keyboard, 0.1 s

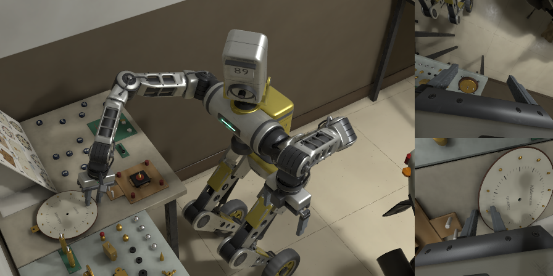R -374 1444 1152, -22 97 -13, -82 -26 -51, 29. L 206 1135 858, 0 100 0, 62 0 -78, 110. Base. Camera 1469, 1 70 71, 100 -1 0

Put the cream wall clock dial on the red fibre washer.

R> x29
